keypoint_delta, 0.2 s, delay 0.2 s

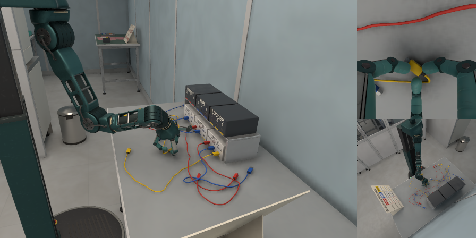R -16 587 919, 11 98 17, -56 20 -80, 23, tips 0 -20 137, 17 10 137, -17 10 136. Base. Camera 596, 1 42 91, 100 -3 0

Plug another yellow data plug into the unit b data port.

R498506502503498504499500497t500500500i501500500m500500500 B500500500
